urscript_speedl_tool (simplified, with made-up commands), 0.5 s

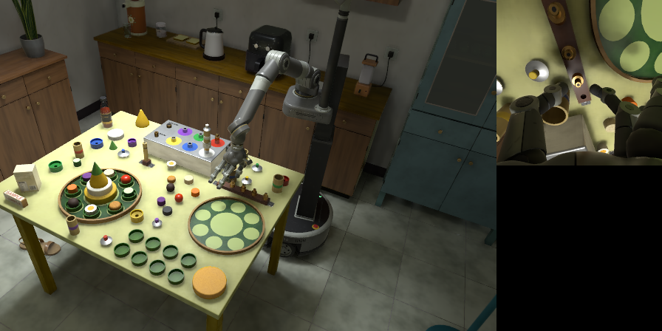R 15 1199 1485, -4 100 -4, -70 -6 -71, 39, tips 0 -32 175, 30 124 157, 0 30 177, -30 124 157. Base. Camera 2133, 5 60 80, 100 -8 0

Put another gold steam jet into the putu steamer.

speedl(in_tool([0.000, -0.004, 0.071, 0.00, 0.00, 0.00]), a=5)
rq_move(204)
set_thumb([0.000, 0.009, 0.001])
set_index([0.000, 0.000, 0.000])
set_middle([0.000, -0.010, 0.001])
set_ring([0.000, 0.000, 0.000])
set_base([0.000, 0.000, 0.000])
